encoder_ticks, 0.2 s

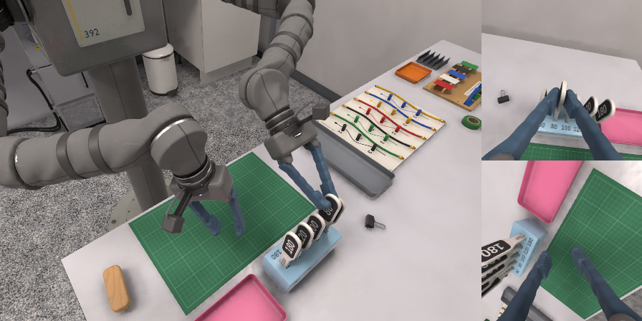R joints 68 22 -64 83 94 -102 -45, 652 -50 126, 26 22 -94, -72 -60 -34, 38. L joints 85 30 -96 92 49 -73 -78, 758 114 195, 83 -2 -55, -2 -100 1, 7. Camera 873 -235 650, -49 46 -74, 65 76 5
2821,2293,1318,2991,3112,892,1539,38,3019,2387,955,3095,2610,1220,1156,7

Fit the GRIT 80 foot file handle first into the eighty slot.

2821,2294,1318,2991,3112,892,1539,38,2988,2383,947,3084,2567,1238,1171,0
